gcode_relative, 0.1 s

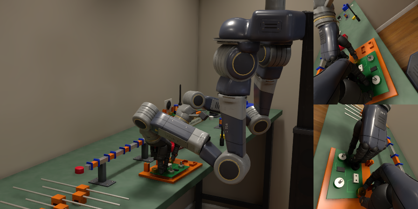R 376 26 37, 0 0 -100, 51 86 0, 5, tips 11 32 124, 16 60 125, 7 45 70, -10 42 62, -21 40 56. L 347 127 36, 1 -1 -100, -12 99 -1, 4, tips 15 -33 124, 16 -60 125, 6 -44 74, -10 -40 66, -21 -39 60. Base. Camera -312 1389 533, 47 -86 -19, -88 -48 1

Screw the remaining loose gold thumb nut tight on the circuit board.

T1 G91 G1 X0.0 Y0.0 Z0.0 A0.0 B0.0 C0.0 S0.0
T1 M100 (thumb) -2.5 -15.6 4.9
T1 M100 (index) -2.6 15.8 5.5
T2 G91 G1 X0.0 Y0.0 Z0.0 A0.0 B0.0 C0.0 S11.0
